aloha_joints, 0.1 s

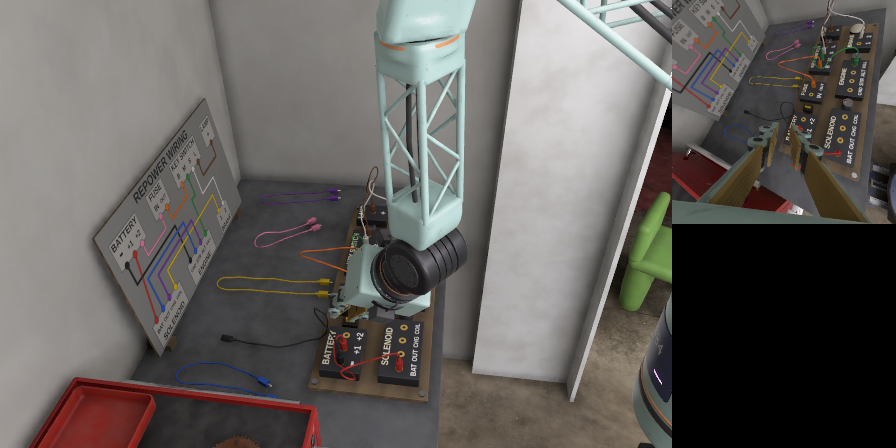R joints -13 48 136 53 -39 44, 690 -24 222, 44 -42 -80, -90 -22 -38, 23. Torso joints 332. Base. Camera 528 738 1027, 17 -77 -61, -98 -18 -6
[-0.225, 0.833, 2.373, 0.920, -0.686, 0.766, 0.13, 0.332, 0.000, 0.000, 0.000]

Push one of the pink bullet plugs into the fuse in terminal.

[-0.085, 0.770, 2.338, 0.775, -0.471, 0.831, 0.13, 0.332, 0.000, 0.000, 0.000]
